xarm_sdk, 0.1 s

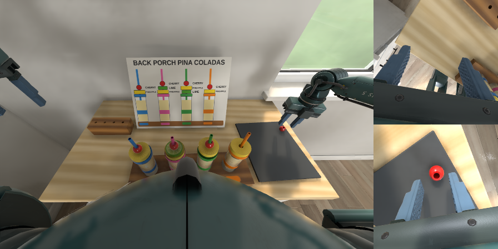R 462 -440 57, 0 0 -100, -27 -96 0, 38. L 338 412 269, -1 0 -100, 42 -91 0, 71. Base. Head 0 50. Camera 106 0 472, 64 0 -77, 0 -100 0
right.set_servo_cartesian([461.9, -439.9, 56.8, 179.9, 0.2, -15.5])
right.set_gripper_position(290)
left.set_servo_cartesian([338.5, 412.3, 268.9, -179.8, 0.3, 24.9])
left.set_gripper_position(552)
base.move(0.0, 0.0, 0.0)
head.move(0.1, 49.9)

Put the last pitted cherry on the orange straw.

right.set_servo_cartesian([462.7, -441.1, 32.6, 179.9, 0.2, -15.5])
left.set_servo_cartesian([338.5, 412.3, 268.8, -179.8, 0.3, 24.9])
base.move(-0.1, 0.0, 0.0)
